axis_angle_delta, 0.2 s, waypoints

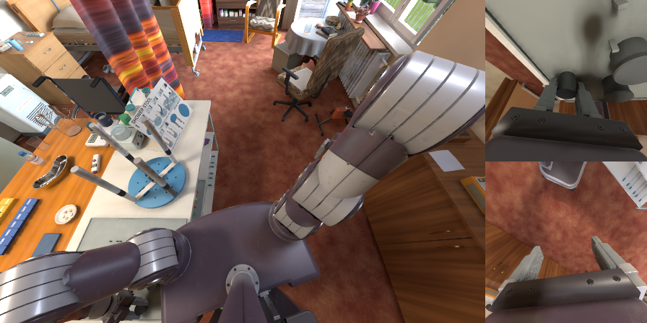R 202 -418 393, -1 0 -100, 85 53 -1, 94. L -66 442 34, -35 -36 -87, 71 -71 0, 37. Base. Camera 4 -17 922, 48 -14 -87, -27 -96 0

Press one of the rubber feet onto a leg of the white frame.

right position: 0.0 0.0 0.0; rotation: 0.62 0.78 0.05 0.1
left position: 0.1 0.0 0.0; rotation: 0.94 -0.34 0.00 0.5; gripper: 3.1
base: 0.0 0.0 0.0
